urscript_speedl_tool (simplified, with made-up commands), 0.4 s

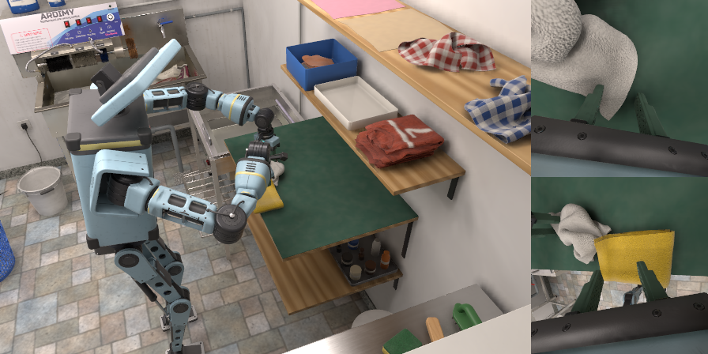R -59 1079 1304, 5 91 41, 41 36 -84, 50. L -48 1192 1576, 4 100 -4, -75 5 66, 46. Base. Camera 2092, -3 64 77, 100 5 0

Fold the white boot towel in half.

right: speedl(in_tool([0.001, -0.001, 0.001, 0.00, 0.00, 0.00]), a=5)
right: rq_move(139)
left: speedl(in_tool([0.000, -0.003, 0.000, -0.01, -0.01, 0.01]), a=5)
left: rq_move(160)
set_base([0.000, 0.000, 0.000])
